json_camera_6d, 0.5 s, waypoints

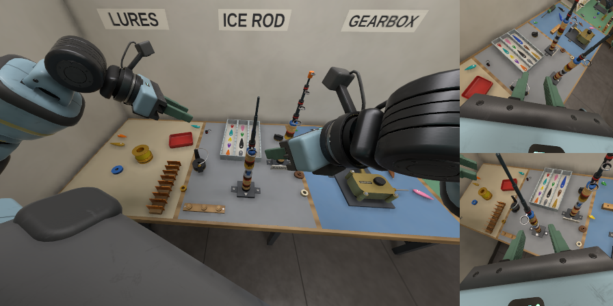R 110 -8 327, -31 6 95, 90 -31 31, 47. L -121 -106 415, 66 22 72, 46 64 -62, 32. Base. Head 26 46. Camera 506, 0 -70 -72
{"right": {"position": [0.110, -0.008, 0.327], "rotation": [-0.315, -0.948, -0.046, 0.898, -0.313, 0.308], "gripper": 0.047}, "left": {"position": [-0.121, -0.106, 0.415], "rotation": [0.593, -0.740, -0.318, 0.463, 0.636, -0.618], "gripper": 0.032}, "base": [0.000, 0.000, 0.000], "head": [0.452, 0.800]}

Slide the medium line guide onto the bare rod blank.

{"right": {"position": [0.165, 0.011, 0.243], "rotation": [-0.360, -0.914, -0.186, 0.824, -0.406, 0.396], "gripper": 0.110}, "left": {"position": [-0.112, -0.129, 0.519], "rotation": [0.455, -0.880, -0.134, 0.764, 0.463, -0.450], "gripper": 0.032}, "base": [0.000, 0.000, 0.000], "head": [0.452, 0.800]}
